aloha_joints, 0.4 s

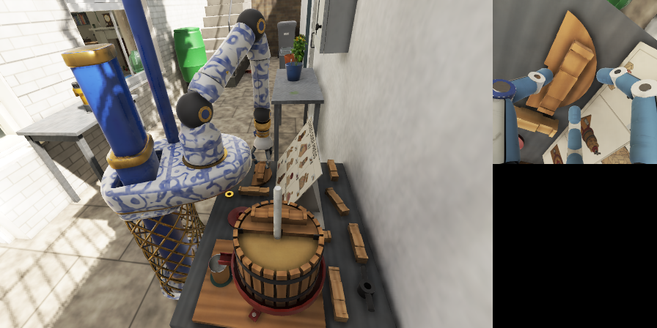R joints -36 48 1 130 -24 2 80, 317 189 69, 0 -1 -100, 94 -34 0, 62, tips 0 -39 147, 34 19 147, -34 19 147. Torso joints 506. Base. Camera 117 -675 701, 10 80 -58, 98 -18 -8
[-0.630, 0.846, 0.009, 2.271, -0.425, 0.031, 1.405, 0.43, 0.000, -0.039, 0.147, 0.034, 0.019, 0.147, -0.034, 0.019, 0.147, 0.506, 0.000, 0.000, 0.000]

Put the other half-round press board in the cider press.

[-0.638, 0.941, -0.009, 2.231, -0.420, -0.036, 1.395, 0.44, 0.000, -0.039, 0.147, 0.034, 0.019, 0.147, -0.034, 0.019, 0.147, 0.506, 0.000, 0.000, 0.000]
